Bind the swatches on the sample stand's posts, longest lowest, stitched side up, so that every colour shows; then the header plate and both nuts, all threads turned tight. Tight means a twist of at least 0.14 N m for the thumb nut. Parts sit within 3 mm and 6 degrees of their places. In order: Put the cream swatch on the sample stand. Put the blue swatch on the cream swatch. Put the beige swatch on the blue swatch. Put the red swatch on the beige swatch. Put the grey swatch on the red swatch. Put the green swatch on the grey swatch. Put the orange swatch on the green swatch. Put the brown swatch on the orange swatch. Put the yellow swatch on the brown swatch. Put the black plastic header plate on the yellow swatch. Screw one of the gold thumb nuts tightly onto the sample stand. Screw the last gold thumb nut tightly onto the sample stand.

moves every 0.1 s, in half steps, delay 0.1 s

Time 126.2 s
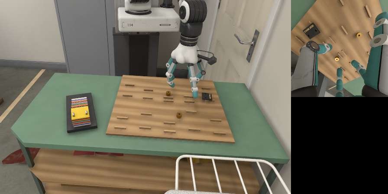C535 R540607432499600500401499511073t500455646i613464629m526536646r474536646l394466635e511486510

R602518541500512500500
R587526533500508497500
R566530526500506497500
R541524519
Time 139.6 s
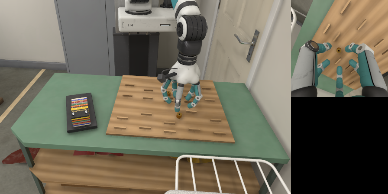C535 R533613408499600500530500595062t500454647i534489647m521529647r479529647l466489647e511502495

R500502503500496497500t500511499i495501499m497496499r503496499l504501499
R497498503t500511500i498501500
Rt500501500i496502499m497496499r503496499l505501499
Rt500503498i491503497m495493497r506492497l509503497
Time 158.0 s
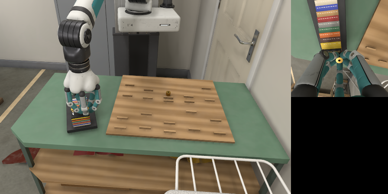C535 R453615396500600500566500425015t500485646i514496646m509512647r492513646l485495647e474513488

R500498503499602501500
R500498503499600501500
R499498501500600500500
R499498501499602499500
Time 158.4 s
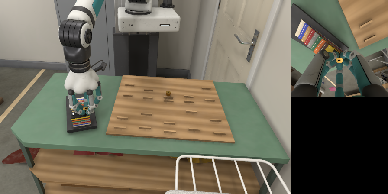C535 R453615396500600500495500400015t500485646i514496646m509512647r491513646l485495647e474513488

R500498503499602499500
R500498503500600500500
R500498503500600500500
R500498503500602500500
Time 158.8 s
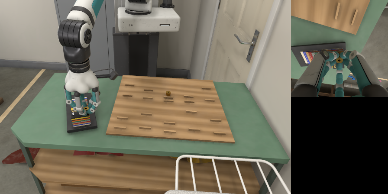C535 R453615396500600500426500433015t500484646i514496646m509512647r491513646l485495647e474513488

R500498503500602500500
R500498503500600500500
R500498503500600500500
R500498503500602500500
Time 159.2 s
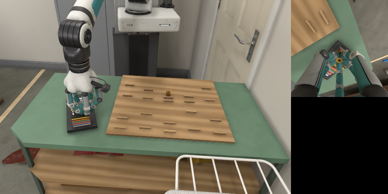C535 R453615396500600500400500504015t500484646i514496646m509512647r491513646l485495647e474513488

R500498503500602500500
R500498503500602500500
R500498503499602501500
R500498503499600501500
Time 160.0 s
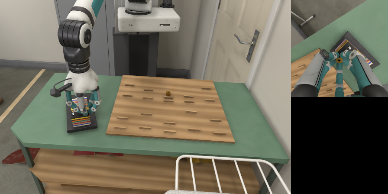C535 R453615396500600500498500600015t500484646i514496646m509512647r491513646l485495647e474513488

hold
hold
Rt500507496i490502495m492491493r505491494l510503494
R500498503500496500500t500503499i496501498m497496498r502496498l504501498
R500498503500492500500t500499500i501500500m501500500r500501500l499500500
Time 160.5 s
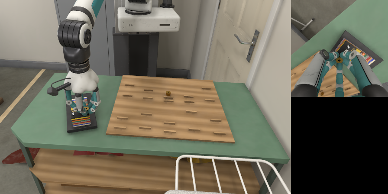C535 R453616396500600501504499600015t500484646i514496646m509512647r491513646l485495647e474514488

R501498501499486499500
R501498501499466499500m500501500r500501500
R500498503499444501500t500499500i500499500m500501500r499501500l499500500
R500498503499422501500t500498500i501499500m501501500r498502500l498499500
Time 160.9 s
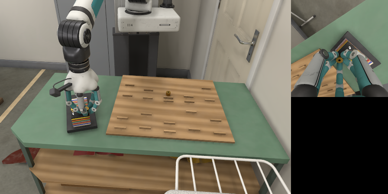C535 R453615396500600500489500599018t500483647i517496647m510514647r490514647l484494647e474513488

R500498503500406500500t500495499i504498499m503503499r497503499l495499499
R500498503500400500500t500497500r498502500l496499500
R500498503500398500500
R500498503500398500500
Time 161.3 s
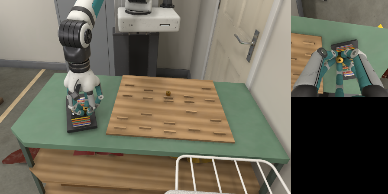C535 R453616397500600500429500571025t500479646i519494646m511516646r488516646l480493647e474513488

R499498501500398500500i500499501
R500498500500398500500
R501498501500400500500
R500498503500400500500
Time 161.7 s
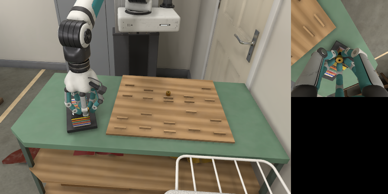C535 R453616396500600500400500500026t500479647i520493647m512517646r488517647l480493647e474513488

R500496503500398500500
R500496503500398500500
R500498503500398500500
R499498501500398500500
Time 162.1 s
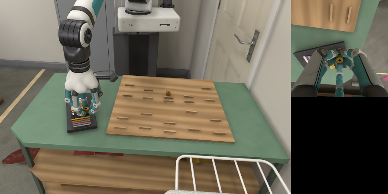C535 R453615397500600500429500429026t500479647i520493647m512517646r488517647l479493647e474513488

R499498501500400500500
R501498501500400500500
R501498501500398500500
R500498503500398500500
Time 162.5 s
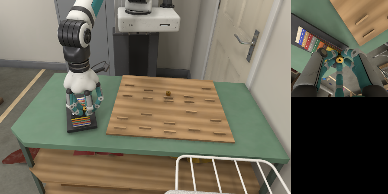C535 R453615396500600500499500400026t500479647i520493647m512517646r488517647l479493647e474513488

R500498503500398500500
R500498503500398500500
R501498501500400500500
R500498500499400501500
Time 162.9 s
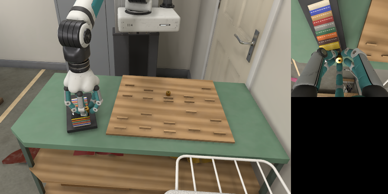C535 R453615397500600500570500429026t500479647i520493647m512517646r488517647l479493647e474513488

R499498501499398501500
R500496503500398500500
R500496503500398500500
R500498503500400500500
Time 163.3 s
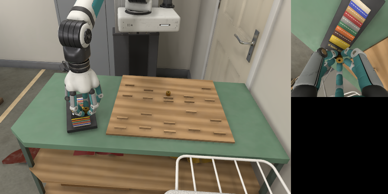C535 R453615396500600500600500499026t500479647i520493647m512517646r488517647l479493647e474513488

R500498503500400500500
R500498503500398500500
R500498503500398500500
R501498501500418500500
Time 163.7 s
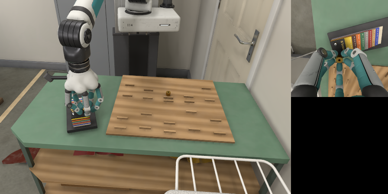C535 R453615397500600500572500570026t500479647i520493647m512517646r488517647l479493647e474513488

R500498500500460500500
R499498501500490500500
hold
hold
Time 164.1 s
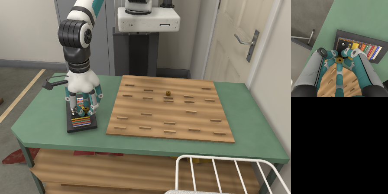C535 R453615396500600500541500591026t500479647i520493647m512517646r488517647l479493647e474514488

Rt500503500i497501500m498498500r502498500l504501500
R500498503499502499500t500505500i495502500m497496500r503496500l505502500
R500498503499504499500t500505500i495502500r503496500l506502500
R501498501500506500500t500505500i495502500m497496500r503496500l506502500
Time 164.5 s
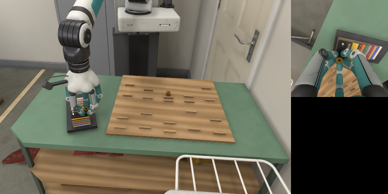C535 R453615397500600500542500591020t500482647i517494647m511515647r489515647l483494647e474513488

R501498501500508500500t500501500i494502500m497496500r503495500l502501499
R500498503500514500500t500502499i497501499m499499499r501498499l503501498
R500500503500534500500t500505497i493503495m496495496r503494496l508502496
R501500501500558500500t500509495i489504492m494492494r506491493l513504493
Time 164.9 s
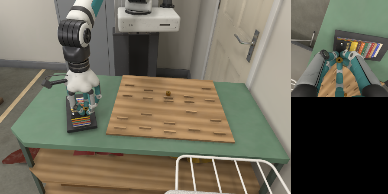C535 R453615397500600500551500586017t500483647i515494648m509513647r491513648l484495648e474513488

R501498501500578500500t500510495i487505492m493490493r507489492l515504492
R500498503500594500500l513504492
R500496503500600500500l513504493
R500496503500600500500
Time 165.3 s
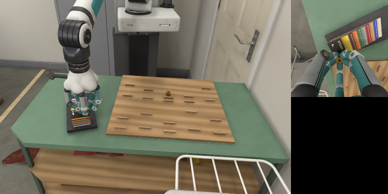C535 R453616396500600500592500539014t500485647i515495647m509512646r492513646l486495647e474513488

R500498503500602500500
R500498503500602500500
R500496503500600500500
R500496503500600500500
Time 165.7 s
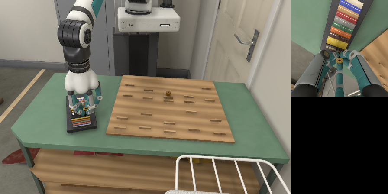C535 R453616396500600500593500463014t500485647i515495647m509512646r492513646l485495647e474513488

R501498501500602500500
R501498501500602500500
R500498503500602500500
R500498503500600500500r505489494
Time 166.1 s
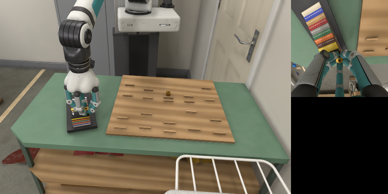C535 R453616396500600500540500408014t500485647i515495647m509512646r492513646l485495647e474513488

R500498503500600500500
R500498503500602500500
R500496503499602499500
R500496503499600499500
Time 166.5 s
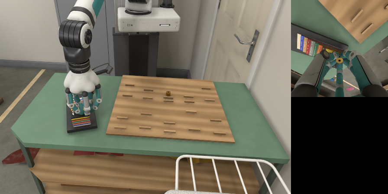C535 R453616396500600500464500407015t500485647i514495647m509513646r491513646l485495647e474513488

R500498503500600500500
R500498503500602500500
R500498503500602500500
R500498503500602500500
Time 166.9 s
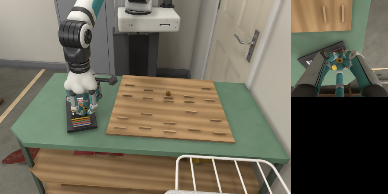C535 R453616396500600500409500459015t500485647i515495647m509513646r491513646l486495647e474513488

R500498503500602500500
R500498503500600500500
R500498503500600500500
R500498503499602501500
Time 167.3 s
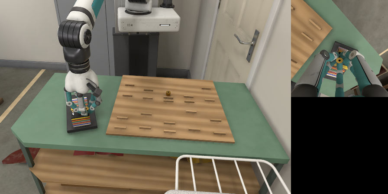C535 R453616396500600500406500534015t500485647i515495647m509513646r491513646l486495647e474514488

R500498503499602501500
R500498503500600500500
R500498503500600500500
R500498503500602500500
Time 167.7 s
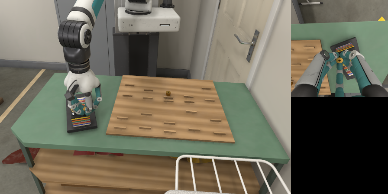C535 R453616396500600500457500590014t500485647i515495647m509512646r491513646l486495647e474513488

R500498503500582500500
R500498503500540500500
R500498503500510500500
hold
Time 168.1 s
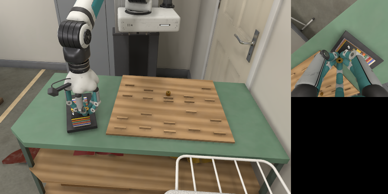C535 R453616396500600500504500600014t500485647i515495647m509512646r491513646l486495647e474513488

hold
Rt500505497i493503496m496495497r503493496l507502496
R500498503500498500500t500501500i499500500m500499500r500499500l501500500
R500498503500492500500t500499500i501500500m500501500r500501500l499500500
R500498503500484500500m501501500r500501500
R500498503500466500500t500499499i501500499r500501499l499500499
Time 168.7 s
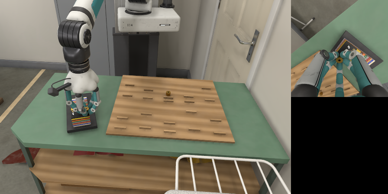C535 R453616396500600500501500600017t500484647i516495647m510513647r491514647l484494648e474513488

R500498503500444500500m501501499r499501499
R501498501499422501500t500496500i504498500m503503500r497503500l496499500
R501498501499406501500t500495500m503504500r497504500l495499500
R500496503500400500500t500496500i503499500m502503501r498502501l497499500
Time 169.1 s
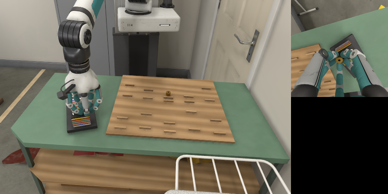C535 R453616397500600500461500592021t500481647i517494647m511515646r490515646l483494647e474513488

R500498503501398499500t500499500
R499498501500398500500
R499498501500400500500
R500496503500400500500
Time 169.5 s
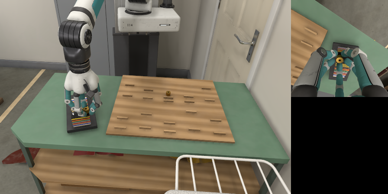C535 R453616397500600500407500538027t500478647i520493647m513518647r488517647l480493647e474513488

R500498503500398500500
R501498501500398500500
R501498501500398500500
R499498501500400500500
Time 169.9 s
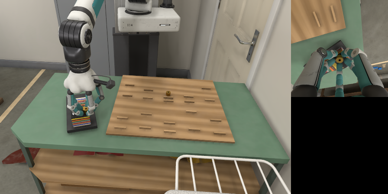C535 R453616397499600500408500462027t500478647i520493647m513518647r488517647l480493647e474513488

R499498501501400499500
R500498503501398499500
R500498503500398500500
R500498503500398500500
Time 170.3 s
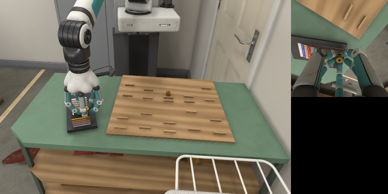C535 R453616396500600500462500408027t500478647i520493647m513518647r488517647l480493647e474514488

R501498501500398500500
R501498501500400500500
R500496503500400500500
R500496503500398500500
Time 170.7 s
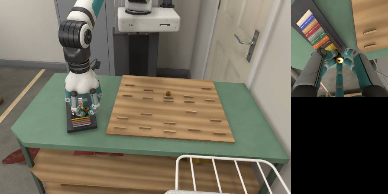C535 R453616397500600500538500407027t500478647i520493647m513518647r488517647l480493647e474513488

R499498501500398500500
R499498501500398500500
R500498503500400500500
R501498501499400499500
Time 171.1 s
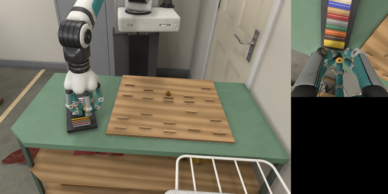C535 R453616396500600500592500461027t500478647i520493647m513518647r488517647l480493647e474514488

R501498501499398499500
R500498503500398500500
R500498503499398501500
R500498503499398501500
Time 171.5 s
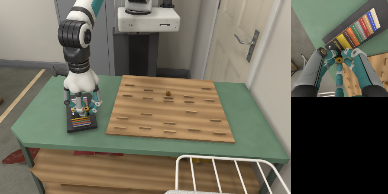C535 R453616397500600500593500537027t500478647i520493647m513518647r488517647l480493647e474513488

R500498503500400500500
R500498503500420500500
R499498501500460500500
hold
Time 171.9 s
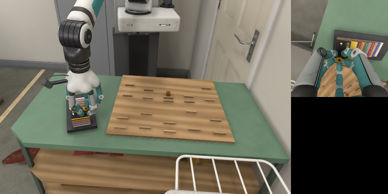C535 R453616397500600500545500589027t500478647i520493647m513518647r488517647l480493647e474513488

R500498503500498500500
hold
hold
R501498501500502500500t500504500i497501500m498497500r502497500l504501500
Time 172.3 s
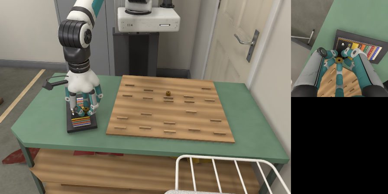C535 R453616397500600500540500591027t500478647i520493647m513518647r488517647l480493647e474513488

R501498501500504500500t500505500i495502500m497496500r503495500l505502500
R500498503500504500500t500505500m497495500r504495500l506502500
R499498501500504500500t500505500i495502500m497495500r504495500l506502500
R499498501500508500500t500501499i495502499m497495499r504495499l502501499
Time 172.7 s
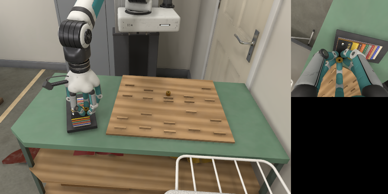C535 R453616397500600500542500591019t500483647i517495647m510514647r490514647l484494647e474513488

R500498503500516500500t500502499i498501499m498498499r502497498l504501498
R500498503500534500500t500505497i493502496m496494496r505493495l508502495
R499498501500556500500t500509495i489504493m493491493r507489492l513504493
R499498501500578500500t500510495i487505493m492490493r508488492l515504492
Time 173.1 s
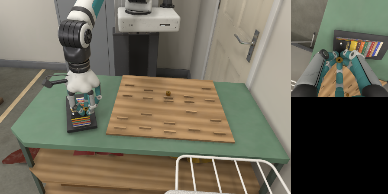C535 R453616397500600500555500583016t500483647i516495647m509512647r491513648l484495647e474513488

R500498503499594501500i488505493
R500498503499600501500
R500498503500602500500r507488492
R500498503500602500500
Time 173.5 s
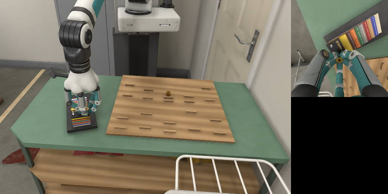C535 R453616396500600500595500530014t500484646i515495647m509512647r492512647l485495647e474513488

R500498503500600500500
R500498503500600500500
R500498503500602500500
R500498503500602500500
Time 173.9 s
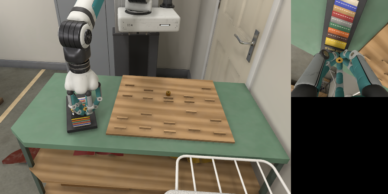C535 R453616396500600500589500455014t500485646i515495647m509512647r492512647l485495647e474513488

R500498503500602500500
R500498503500600500500
R500498503500600500500
R500498503499602499500
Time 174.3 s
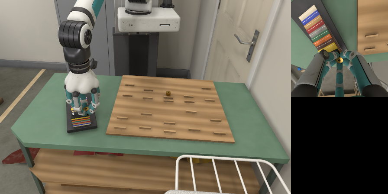C535 R453616396500600500531500405014t500485646i515495647m509512647r492512647l485495647e474514488

R500498503499602499500
R500498503500602500500
R500498503500600500500
R500498503500600500500i488505493r506487493l513503493
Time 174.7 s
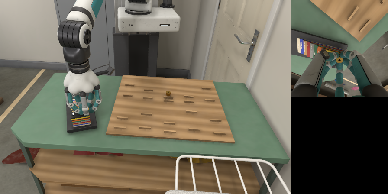C535 R453616396500600500455500411014t500485646i515495647m509512647r492512647l485495647e474513488

R500498503500602500500
R501498501500602500500
R501498501500600500500
R500498503500600500500
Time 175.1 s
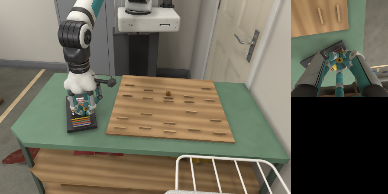C535 R453616396500600500405500468014t500485646i515495647m509512647r491512647l485495647e474514488

R500498503500602500500
R500498503500602500500
R501498501499602501500
R501498501499600501500
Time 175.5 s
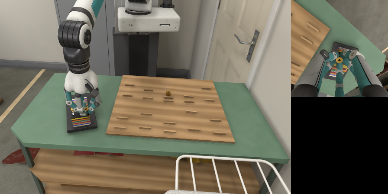C535 R453616397500600500410500544014t500484646i515495647m509512647r491512647l485495647e474514488

R500498503500600500500
R500498503500602500500
R501498501500602500500
R501498501500582500500
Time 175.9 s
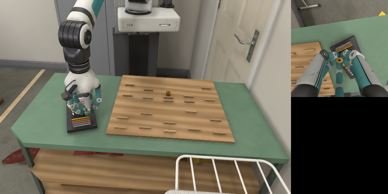C535 R453616397500600500467500594014t500484646i515495647m509512647r491512647l485495647e474514488

R500498503499540501500
R500498503499510501500
hold
hold
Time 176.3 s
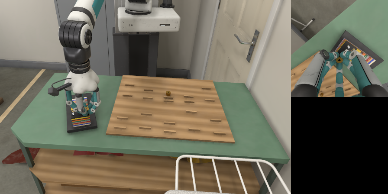C535 R453616397500600500504500600014t500484647i515495647m509512647r491512647l485495647e474513488

Rt500505498i493503496m496494496r504493496l507502496
R500498503500498500500t500501500i499500500m500499500r500499500l501500500
R501498501500492500500t500499500i501500500m500501500r500501500l499500500
R501498501500484500500m500501500r500501500
R500500503500466500500t500499499i501500499m500501499r499501499l499500499
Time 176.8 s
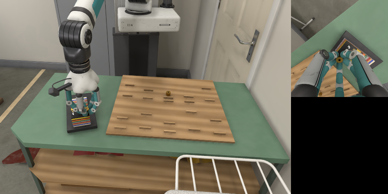C535 R453616397500600500499500600017t500483647i517495647m510514647r491513648l484495648e474513488

R499498501500444500500m501501499
R499498501500420500500t500496500i504498500m503503500r497503500l496499500
R500498503500404500500t500495500m504504500r497505500l496499500
R500498503500398500500t500497500i503499500m502503500r498504500
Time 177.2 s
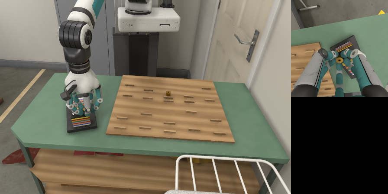C535 R453616397500600500452500588022t500480647i519494647m511516647r489515647l482494647e474513488

R501496501499396499500m501501500
R501498501500396500500
R499498501500396500500r500500499
R500498503501396499500
